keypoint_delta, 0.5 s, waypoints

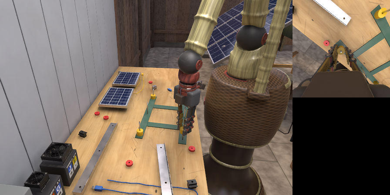R 150 515 697, 0 100 0, -63 0 78, 26. Base. Camera 584, 0 47 88, 100 1 0

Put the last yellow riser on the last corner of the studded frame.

R499537501511500486490500511 B500500500
